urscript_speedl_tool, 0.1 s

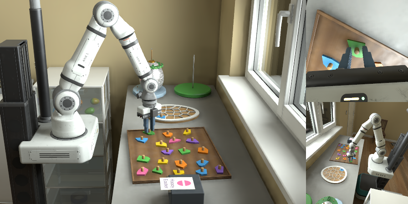R -14 777 1703, 0 100 0, 78 0 63, 25. Camera 809, 0 35 94, 100 0 0

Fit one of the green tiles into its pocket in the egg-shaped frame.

speedl(in_tool([0.002, 0.003, 0.002, 0.00, 0.00, 0.00]), a=5)
rq_move(255)
